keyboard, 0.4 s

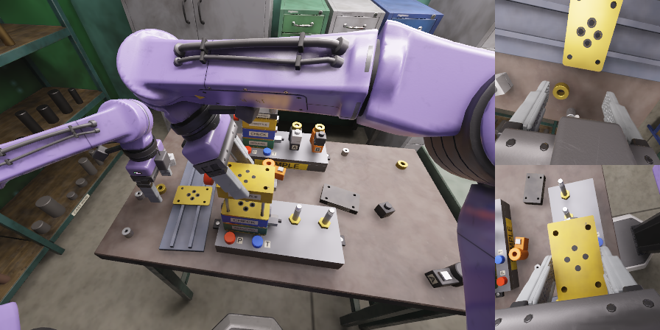R -10 298 240, 47 88 -7, -14 0 -99, 62. L -233 449 333, 0 100 0, -5 0 -100, 77. Base. Camera 516, 0 74 67, 100 0 0

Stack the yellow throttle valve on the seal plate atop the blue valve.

R> f5 x10
